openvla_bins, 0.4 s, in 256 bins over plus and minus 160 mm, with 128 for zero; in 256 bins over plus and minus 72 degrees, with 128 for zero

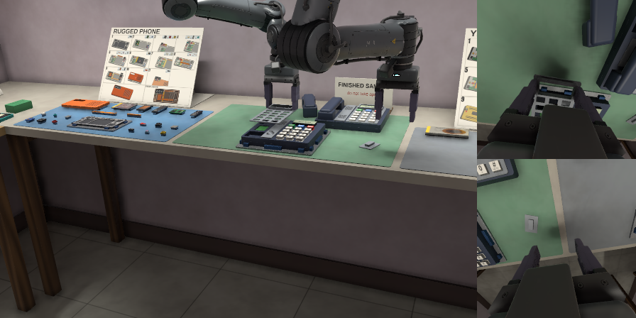R 396 -111 1264, 6 92 38, 91 11 -40, 71. L 134 -168 1546, 4 93 36, 90 12 -42, 75. Base. Camera 494, -6 -93 -38

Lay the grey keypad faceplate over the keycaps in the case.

128 128 128 128 128 128 193 166 151 66 127 127 127 186 128 128 128
